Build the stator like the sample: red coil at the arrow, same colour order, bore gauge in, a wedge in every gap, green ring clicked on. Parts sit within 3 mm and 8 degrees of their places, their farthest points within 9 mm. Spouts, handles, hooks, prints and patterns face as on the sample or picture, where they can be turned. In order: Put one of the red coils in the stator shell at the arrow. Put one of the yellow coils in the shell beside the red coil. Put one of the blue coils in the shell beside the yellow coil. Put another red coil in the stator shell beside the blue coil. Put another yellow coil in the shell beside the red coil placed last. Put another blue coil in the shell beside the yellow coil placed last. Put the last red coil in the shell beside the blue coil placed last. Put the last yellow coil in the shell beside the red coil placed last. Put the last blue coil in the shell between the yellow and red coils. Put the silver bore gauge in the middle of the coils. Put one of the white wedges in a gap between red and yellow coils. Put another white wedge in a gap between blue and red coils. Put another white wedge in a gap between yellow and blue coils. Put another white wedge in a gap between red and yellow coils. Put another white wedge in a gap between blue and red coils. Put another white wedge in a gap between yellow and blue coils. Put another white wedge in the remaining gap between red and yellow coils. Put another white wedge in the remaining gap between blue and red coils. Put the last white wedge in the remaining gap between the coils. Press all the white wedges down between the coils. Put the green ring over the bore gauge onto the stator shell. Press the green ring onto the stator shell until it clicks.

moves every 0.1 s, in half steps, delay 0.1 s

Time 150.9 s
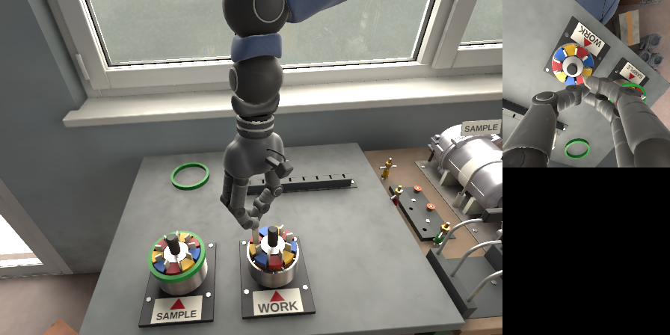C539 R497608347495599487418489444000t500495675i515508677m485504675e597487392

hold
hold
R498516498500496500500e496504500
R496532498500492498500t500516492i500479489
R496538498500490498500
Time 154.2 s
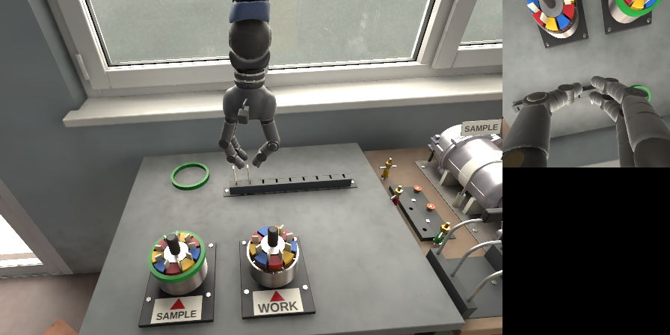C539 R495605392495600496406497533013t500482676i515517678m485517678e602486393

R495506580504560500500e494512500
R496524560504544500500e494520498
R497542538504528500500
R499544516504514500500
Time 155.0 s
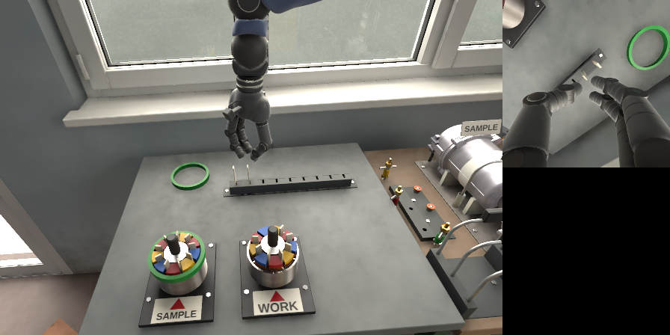C539 R494615407495600500424496565013t500482676i515517678m485517678e600493392

hold
hold
hold
R500496498
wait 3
R500506496
R498514494
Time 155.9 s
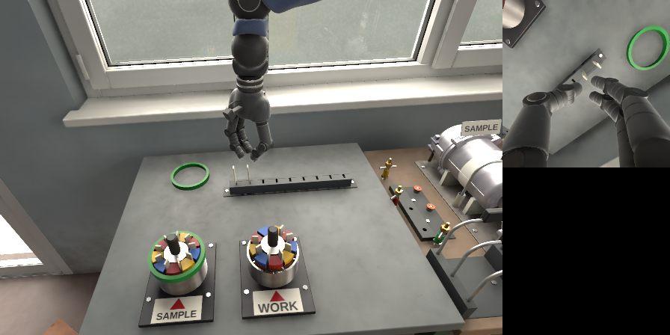C539 R494616407495600500424496565013t500482676i515517678m485517678e600493392

R498522494
R498522494t500503501i500495500m500496500
R500524496t500504501m500495500
R500524496t500505500i500494500m500495500
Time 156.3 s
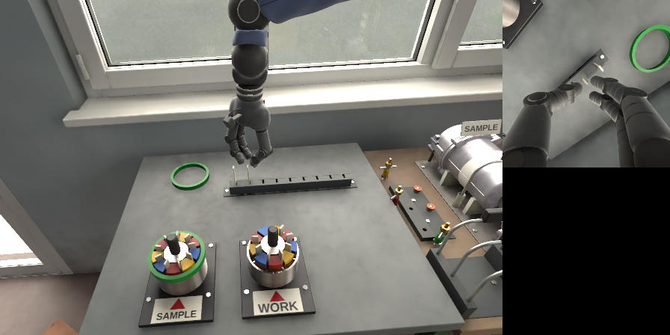C539 R494621407495600500424496565008t500484677i515514678m485514678e599497392

R500520496t500506500i500494500m500495500
R500514498t500506500i500494500m500495500
Rt500505500m500495500
Rt500507497i500494498m500494498
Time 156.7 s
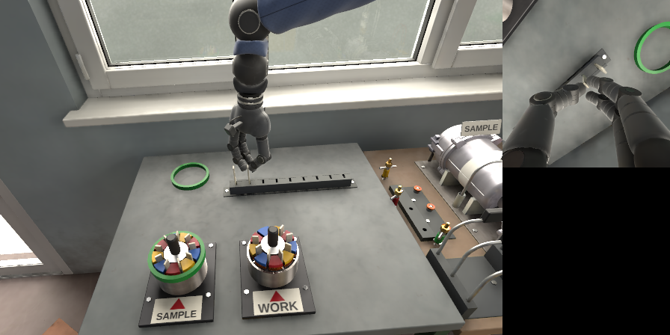C539 R494625407495600500424496565000t500490677i515509679m485509678e598499392

Rt500514492i500488494m500489495
R498498496t500521487i500481490m500484491
Rt500520489
Ri500481491
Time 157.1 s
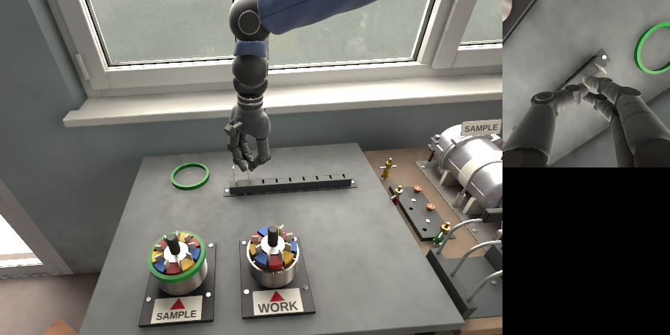C539 R494625407495600500424496565000t500494675i515507678m485503676e598499392

R500488498m500488494e502492500
R500472496e502484502
R500444492e506474504
R501414486500496500500e516460503
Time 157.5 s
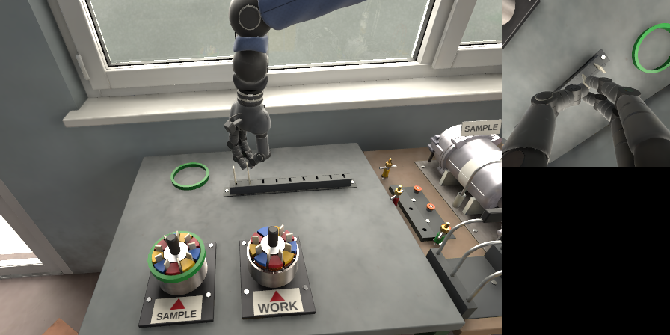C539 R494619406495600500424496565000t500494675i515507678m485503675e600495392

R505396466500488502500e526446503
R510394436500480502500
R514414403502468504500
R518442379502458506500
